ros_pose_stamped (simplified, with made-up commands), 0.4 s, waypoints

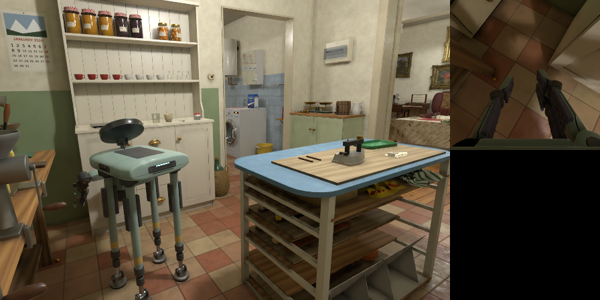R 634 137 378, 49 9 -87, 20 -98 1, 40. Base. Camera -1298 731 1129, 65 -73 -22, -75 -66 -3
pose: {position: {x: 0.6339, y: 0.1366, z: 0.3779}, orientation: {x: -0.961, y: -0.098, z: -0.257, w: 0.021}}
gripper: {position: 0.0399}
base: {forward: 0.0000, left: 0.0000, turn_left: 0.000}

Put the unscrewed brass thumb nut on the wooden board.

pose: {position: {x: 0.6228, y: 0.2096, z: 0.2498}, orientation: {x: -0.955, y: -0.154, z: -0.250, w: 0.041}}
base: {forward: -0.0003, left: 0.0000, turn_left: 0.000}
